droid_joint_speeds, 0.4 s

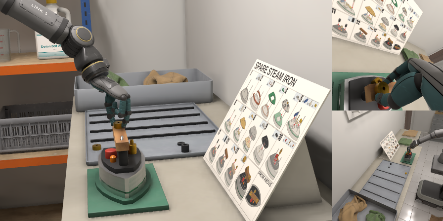R joints -46 21 -34 109 -32 39 84, 507 42 149, 0 2 -100, 70 -72 -2, 10, tips 13 23 104, 13 54 105, 5 38 53. Torso joints 538. Base. Camera 453 -1154 467, 14 96 -24, 99 -15 -4

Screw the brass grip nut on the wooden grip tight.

[0.29, 0.83, -0.05, -1.21, 0.87, 1.50, 1.09, 1.00, 0.000, 0.000, 0.000, 0.000, 0.000, 0.000, 0.000, 0.000, 0.000, 0.000, 0.000, 0.000, 0.000]
